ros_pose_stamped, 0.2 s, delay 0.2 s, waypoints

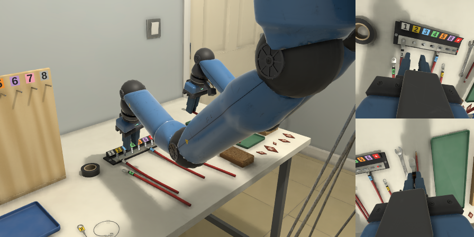R 628 -348 123, 27 -5 -96, -17 -99 0, 9. L 679 -50 77, 30 -20 -93, -15 -98 16, 25. Camera -50 678 584, 54 -75 -38, -81 -59 0
right_pose: {position: {x: 0.6278, y: -0.3479, z: 0.1234}, orientation: {x: 0.987, y: -0.085, z: 0.139, w: 0.012}}
right_gripper: {position: 0.0088}
left_pose: {position: {x: 0.6793, y: -0.0499, z: 0.0767}, orientation: {x: 0.981, y: -0.062, z: 0.158, w: 0.090}}
left_gripper: {position: 0.0246}

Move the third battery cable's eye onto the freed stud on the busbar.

right_pose: {position: {x: 0.6281, y: -0.3478, z: 0.1235}, orientation: {x: 0.986, y: -0.085, z: 0.144, w: 0.011}}
right_gripper: {position: 0.0000}
left_pose: {position: {x: 0.6661, y: -0.1292, z: 0.0722}, orientation: {x: 0.979, y: -0.072, z: 0.162, w: 0.098}}
left_gripper: {position: 0.0266}
